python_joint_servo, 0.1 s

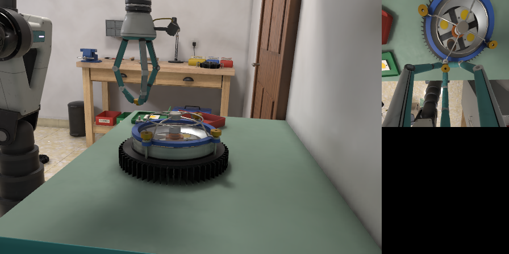R joints 161 39 -133 132 129 -67 -170, 440 -160 139, 0 0 -100, -55 -83 -1, 19, tips 0 -15 198, 13 7 199, -15 8 199. Torso joints 253. Base. Camera 612 -910 294, -5 96 -28, 100 7 4
arm.servo_j([2.806, 0.684, -2.327, 2.309, 2.253, -1.169, -2.969])
arm.gripper.move(0.019)
arm.move_thumb(0.000, -0.015, 0.198)
arm.move_index(0.013, 0.007, 0.199)
arm.move_middle(-0.015, 0.008, 0.199)
torso.move(0.253)
base.move(0.000, 0.000, 0.000)

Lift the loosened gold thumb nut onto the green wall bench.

arm.servo_j([2.809, 0.685, -2.323, 2.305, 2.258, -1.175, -2.972])
arm.gripper.move(0.003)
arm.move_thumb(0.001, -0.007, 0.196)
arm.move_index(-0.001, 0.000, 0.193)
arm.move_middle(-0.002, 0.001, 0.194)
